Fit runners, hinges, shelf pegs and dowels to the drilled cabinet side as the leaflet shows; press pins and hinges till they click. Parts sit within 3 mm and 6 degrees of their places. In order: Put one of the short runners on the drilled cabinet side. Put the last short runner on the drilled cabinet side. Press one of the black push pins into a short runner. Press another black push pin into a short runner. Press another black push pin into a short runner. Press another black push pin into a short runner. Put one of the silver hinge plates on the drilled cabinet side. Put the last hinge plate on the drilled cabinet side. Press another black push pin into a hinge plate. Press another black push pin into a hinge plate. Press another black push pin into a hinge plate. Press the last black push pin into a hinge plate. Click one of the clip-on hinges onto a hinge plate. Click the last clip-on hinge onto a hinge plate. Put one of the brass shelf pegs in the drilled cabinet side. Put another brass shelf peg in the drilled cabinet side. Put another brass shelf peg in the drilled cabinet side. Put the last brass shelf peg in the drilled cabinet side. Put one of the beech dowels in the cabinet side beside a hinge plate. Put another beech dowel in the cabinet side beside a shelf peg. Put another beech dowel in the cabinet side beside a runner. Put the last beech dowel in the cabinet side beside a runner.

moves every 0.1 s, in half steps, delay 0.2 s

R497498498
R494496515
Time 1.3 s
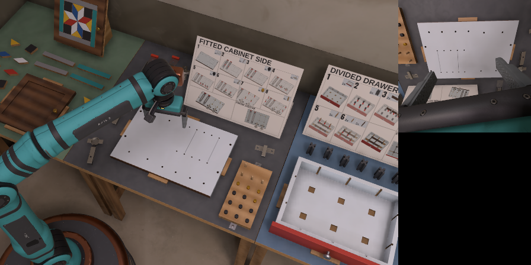C559 R470786431500600500402500519110

R491496539
R487496575500502500500
R482498607500504500460
R479498629500504500460
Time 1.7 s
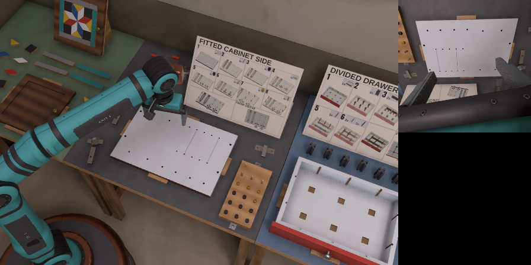C559 R469786435500600500402500519110

R478498639500504500460
R478498639502504501500
R477498641502506501500
R477498641503506499500
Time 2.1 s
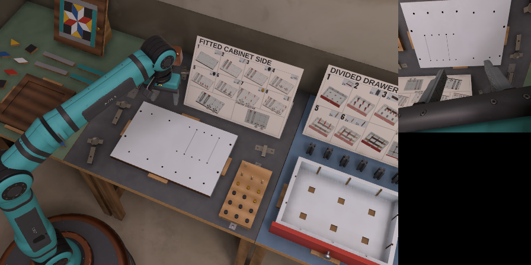C559 R467786456500600499402500522070

R477498641503506499500
R477496641503506499500
R478496639502506501500
R478498639500506500500
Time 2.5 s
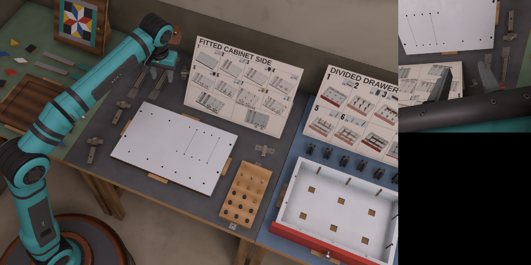C559 R463786480500600500403500525049

R478498639500506500500
R477498641500506500500
R477498641502506501500
R479520629502506501500
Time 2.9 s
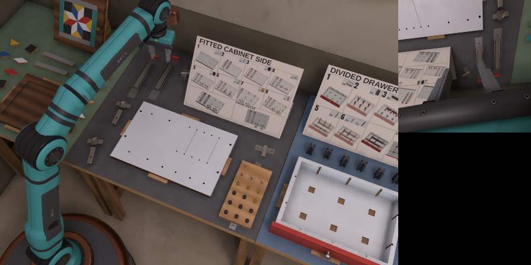C559 R460786504500600499404500529049

R483554610502506501500
R485590582500506500500
R489616556500506500500
R492630534500506500500
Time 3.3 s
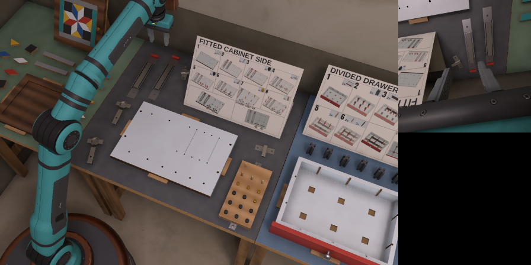C559 R458791525500600500405500532049

R494636522503506499500
R494638515503506499500
R494638510
R497634505500504500500
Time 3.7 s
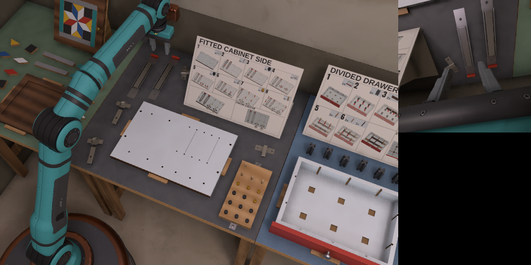C559 R457813532500600500406500535049

R498624503
R497602501
R497576501503502499500
R497544498
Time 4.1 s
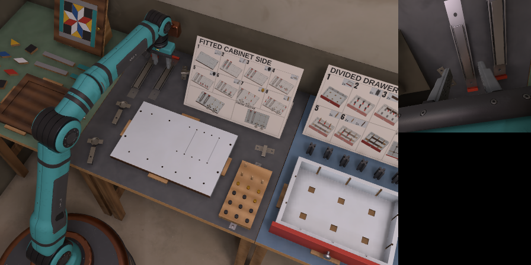C559 R456836533500600499407500537049

hold
R499504497
R498498499
hold
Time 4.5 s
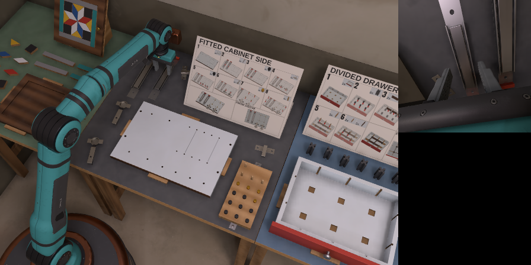C559 R456844533500600500408500538049

hold
hold
hold
R497494498
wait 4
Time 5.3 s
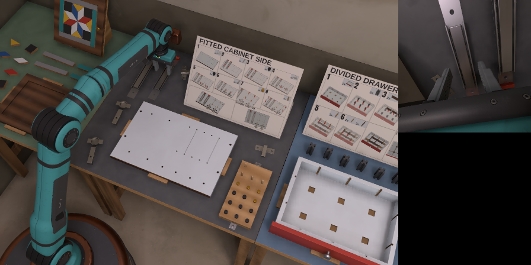C559 R456844533500600501408500538049

R500508500
R502520501
R502534501
R500540500
R497540498
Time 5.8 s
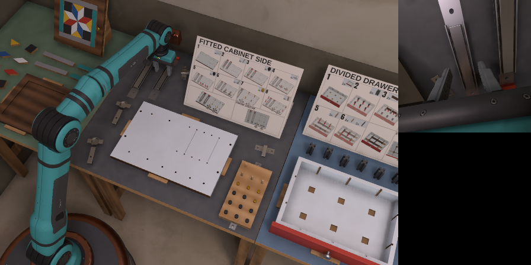C559 R457846534500600501408500538049

R497534498
R498522499
R498512499
hold
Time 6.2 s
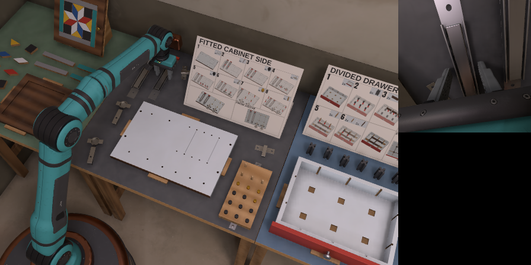C559 R457853534500600500408500538049

hold
hold
R498496499500500500460
R498496499500500500460
R498498499500500500460
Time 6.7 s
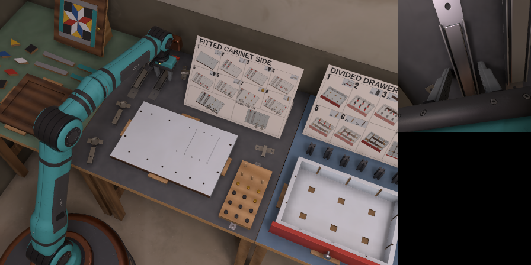C559 R457854534500600501408500538049

R497498498500500500490
R497486498500500500490
R497462498500500500490
R493442480
R485434445
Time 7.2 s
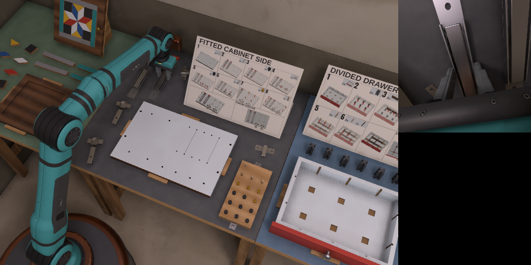C559 R457854534500600500408500538034

R477446408
R470466384
R467482373
R466494370
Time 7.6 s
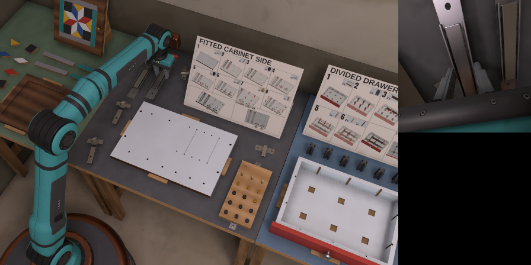C559 R455845527500600500408500538034

R465496369
R465496369498502499500
R466496367
R466496367
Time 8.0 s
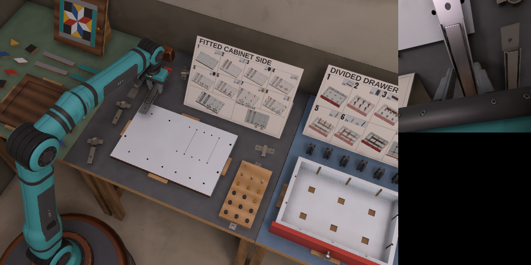C559 R449844506500600501408499538034

R465496369
R466496370
R468498375
R469504385
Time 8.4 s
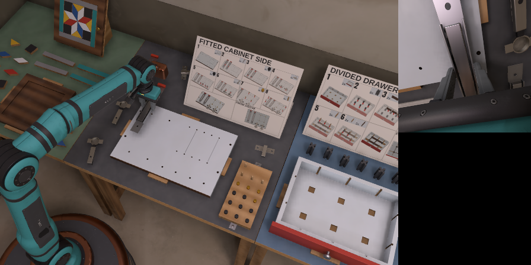C559 R444844484500600500408500539034

R476512410
R483522442
R492520470
R495514488
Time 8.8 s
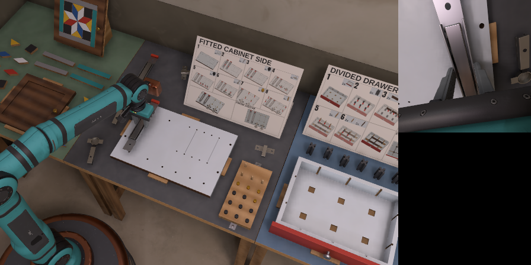C559 R438845465500600500408500539034

hold
hold
hold
R499498497
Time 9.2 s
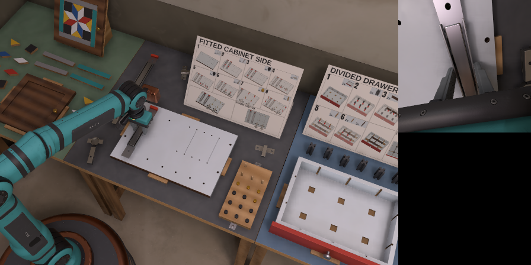C559 R438848461500600500408500539034

R501502498
R501504498
R498504499
R498502499
R498500499500500500515
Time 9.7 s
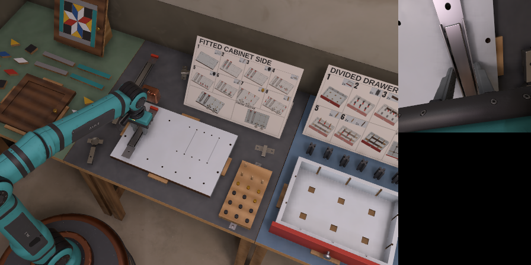C559 R438849461500600500408500539034

hold
hold
hold
R497494501
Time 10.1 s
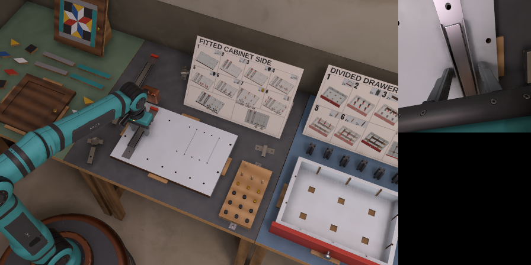C559 R438849461500600500408500539049

R496478507
R496460523
R494458559
R493468597
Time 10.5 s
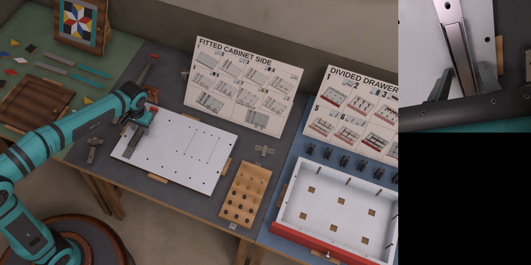C559 R438848462500600500408500539049

R489484627500498500500
R489492639
R487496640
R489498639502498501500
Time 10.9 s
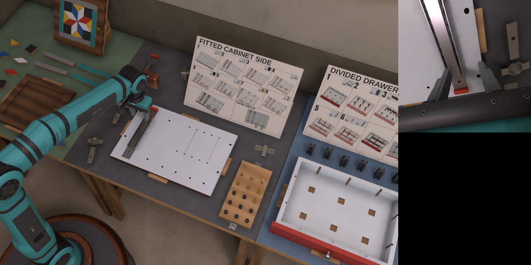C559 R437843478500600499408500539049

R488498641
R488498641502498501500
R487498640
R488498638503498499500
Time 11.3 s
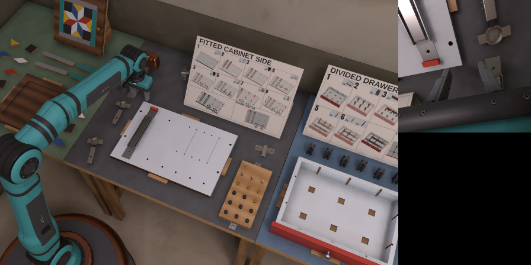C559 R436843501500600499407500538049

R488498629
R491500617
R492502590500498500500
R494504563
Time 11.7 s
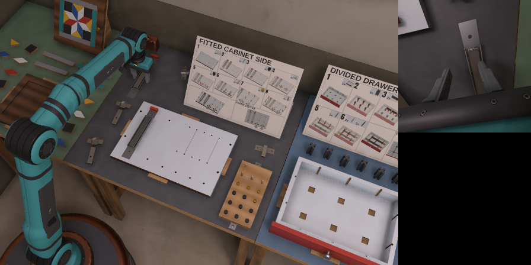C559 R434843524500600500407500537049

R494504534
hold
hold
hold
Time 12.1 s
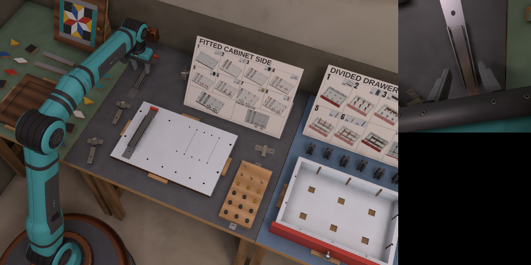C559 R433844535500600500407500536049

R500510500
R500522500
R500538500
R498542499
R498538499
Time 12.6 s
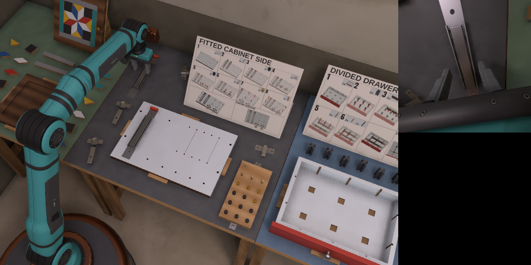C559 R433846535500600500407500536049

R498530499
R498518499
hold
R497502498
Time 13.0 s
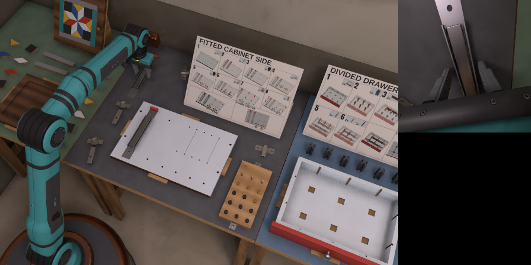C559 R433853536500600500407500536049

hold
R498498499500500500460
R498496499500500500460
R498496499500500500460
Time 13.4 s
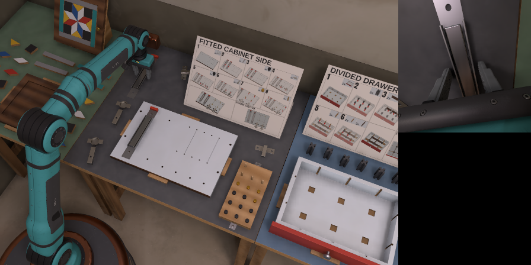C559 R433854536500600500407500536049

R498496499501500498490
R498484499501500498490
R498462499500500500490
R505442480
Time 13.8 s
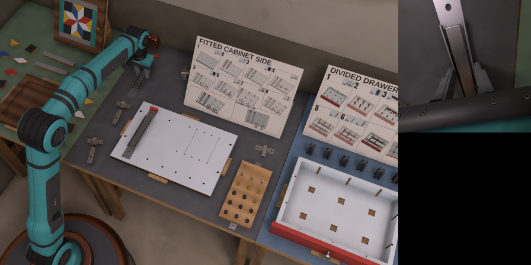C559 R433854536500600500407500536034

R514434448
R523442412502502501500
R530462388
R532482376
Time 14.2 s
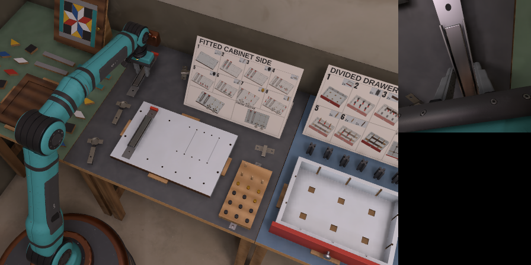C559 R435846531500600500407500536034

R534494372498502499500
R535498370
R534496369
R535496368
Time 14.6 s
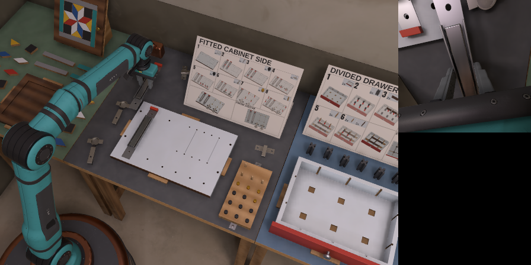C559 R440843511499600500407499537034

R534496369501502498500
R535496370
R535496370
R535496370498502499500
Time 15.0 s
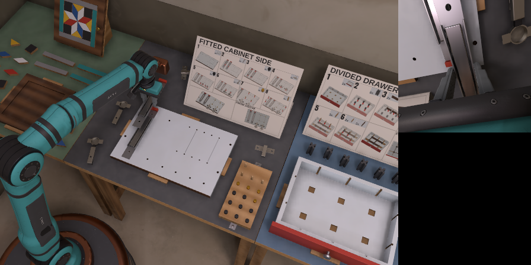C559 R446843489500600501407499538034

R534496369
R532500376
R531506386
R523516412
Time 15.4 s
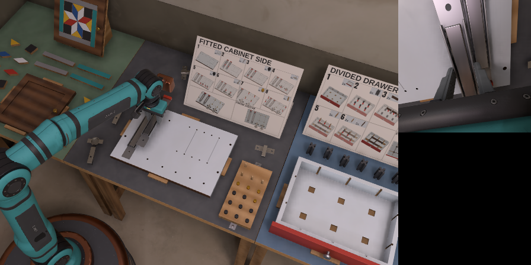C559 R452843468500600501408500539034

R514524443
R507524472
hold
hold
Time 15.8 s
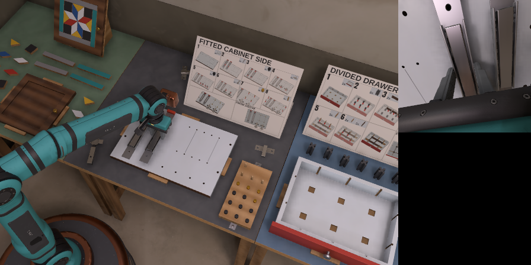C559 R456846454500600500408500539034

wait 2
R498500499
R497502498
R497504498
R497504498
